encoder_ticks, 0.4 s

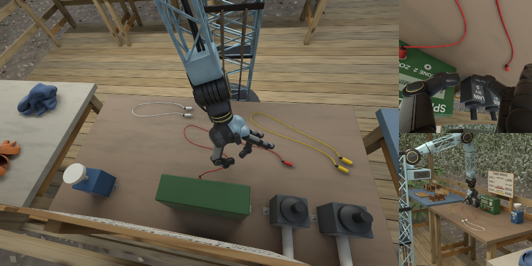R joints 18 65 20 107 -19 -7 -119, 735 63 106, 32 28 -90, -60 80 4, 20, tips 0 -23 157, 30 123 159, 0 20 160, -30 116 165. Torso joints 812. Camera 967 37 698, -48 -17 -86, -13 98 -13
2252,2790,2270,3269,1833,1964,693,20,0,-23,157,30,123,159,0,20,160,-30,116,165,812

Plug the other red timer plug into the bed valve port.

2259,2821,2335,3247,1726,2044,625,20,0,-24,157,30,126,157,0,21,160,-30,121,160,812
